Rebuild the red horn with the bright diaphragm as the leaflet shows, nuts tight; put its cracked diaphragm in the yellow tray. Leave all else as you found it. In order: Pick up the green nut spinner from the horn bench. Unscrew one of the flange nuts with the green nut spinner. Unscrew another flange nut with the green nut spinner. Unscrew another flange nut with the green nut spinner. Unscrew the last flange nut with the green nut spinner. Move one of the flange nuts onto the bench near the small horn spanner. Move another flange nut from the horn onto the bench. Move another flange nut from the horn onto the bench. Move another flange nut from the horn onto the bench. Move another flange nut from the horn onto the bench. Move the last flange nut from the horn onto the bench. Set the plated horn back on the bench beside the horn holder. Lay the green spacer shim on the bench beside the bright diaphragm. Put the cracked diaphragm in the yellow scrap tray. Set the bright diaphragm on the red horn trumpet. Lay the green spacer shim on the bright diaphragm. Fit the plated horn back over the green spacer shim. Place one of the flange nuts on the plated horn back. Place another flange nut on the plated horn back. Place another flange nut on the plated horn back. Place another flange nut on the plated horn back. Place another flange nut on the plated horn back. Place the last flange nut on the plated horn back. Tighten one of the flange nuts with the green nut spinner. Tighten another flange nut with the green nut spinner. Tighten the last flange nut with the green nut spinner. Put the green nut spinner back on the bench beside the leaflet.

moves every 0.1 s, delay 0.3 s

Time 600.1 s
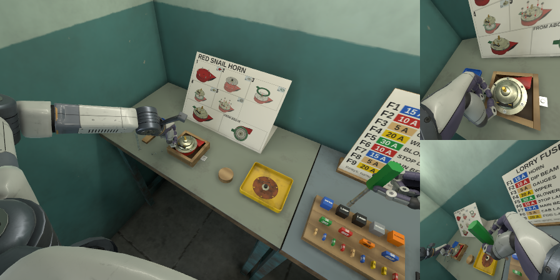C547 R594593306416531545548500588011t516529624i515565625m507545563r490543556l478542551e635553186 L465645381521597491508490401000t518465606i520447607m506457567r490459560l479460554e393560320 E524548

L500501500
L500501500
hold
hold
hold
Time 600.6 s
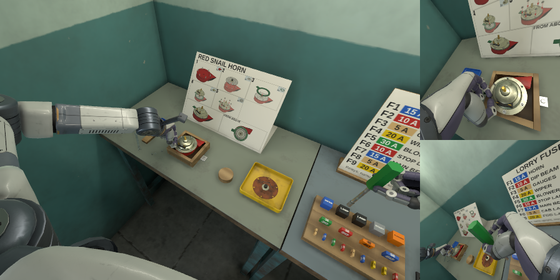C548 R594593306416531545548500588011t516529624i515565625m507545563r490543556l478542551e635553186 L465646381521597491508490401000t518465606i520447607m506457567r490459560l479460554e393561320 E524548

Lt500498499i500501500
Lt499500500i500501500
Lt500502500i500498500
Lt501505502i500495500
Rt500512497i502487496 Lt500505500i499492500m500500501r500500501l500500501
Lt500501500m500500503r500500502l500501502
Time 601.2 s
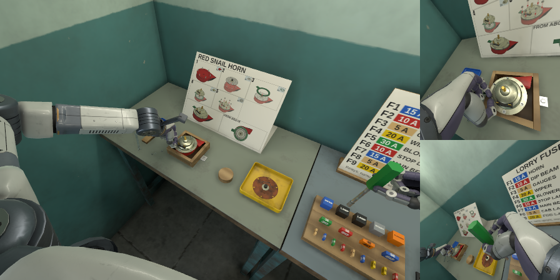C548 R594593306416531545548500588011t516529624i515565625m507545563r490543556l478542551e635553186 L465646381521597491508490401000t517465606i519447608m506457567r490459560l479460554e393561320 E524548

Lm500500504
Lm500500504r500501503l501501503
Lm500500503r500501503
Lm500500503r500500502l500500502
Lr500500502l500500502
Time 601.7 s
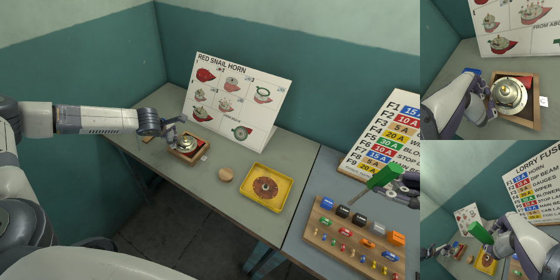C548 R594593306416531545548500588011t514529624i515564625m507545563r490543556l478542551e635553186 L465646381521597491508490401005t518468607i519439608m506457571r490459562l478460556e393561320 E524548

hold
L500499500r500500502
L500497500
L498492500
L496485500501499500500
L491478499502498500500
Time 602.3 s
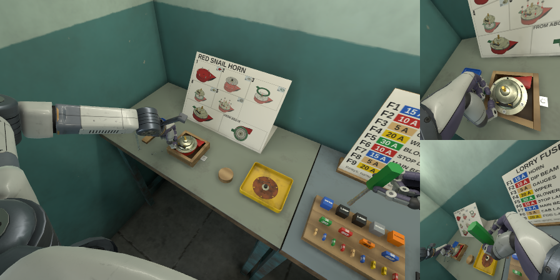C548 R594593306416531545548500588011t514529624i515564625m507545563r490543556l478542551e635553186 L465646381521597491508490401005t518468607i518439608m506457574r490460566l479461559e393561320 E524548

L483474498502497500500
L475480497503496500500
L470494496503496500500
L471512497503496500500
L475528498503496501500
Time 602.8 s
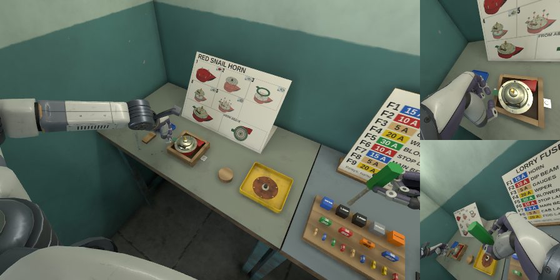C548 R594593306416531545548500588011t514529624i515564625m507545563r490543556l478542551e634553186 L460636381521598495511492401005t518468607i518439608m506457574r490460566l479461559e388557316 E524548

L482536498503496501500
L488536498503496501500
L492529499503497500500
L496520499
Rt503512497i502488497 L498510499
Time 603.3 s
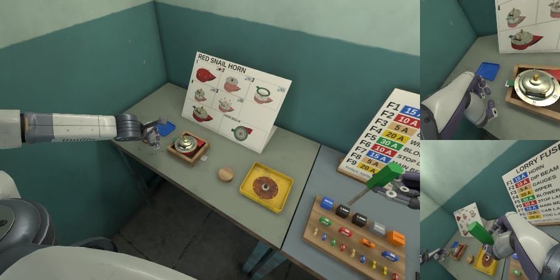C548 R594593306416531545548500588011t514529624i515564625m507545563r490543556l478542551e635553186 L448646379521598502518498402005t518468607i518439608m506457574r490460566l479461559e384558310 E524548

hold
hold
hold
L502500501500497500500e504499505
L505501503500494500500
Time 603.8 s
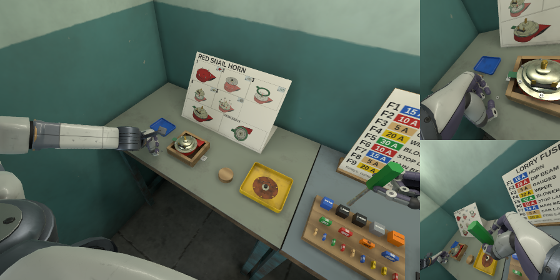C548 R594593306416531545548500588011t516528624i516564626m507545563r490543556l478542551e635553186 L446654379521598504520500402005t518468607i518439608m506457574r490460566l479461559e385561311 E524548

L508503504500492500500
L508506504500491500500
L506510503500493500500
L503512501500496500500
L501511500
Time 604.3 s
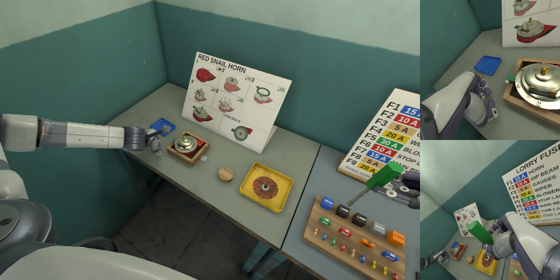C548 R594593306416531545548500588011t516528624i516564626m507545563r490543556l478542551e635553186 L448654380520598506528500404005t518468607i518439608m506457574r490460566l479461559e387562313 E524548

L500506500
hold
hold
hold
Lt500495499i500505500
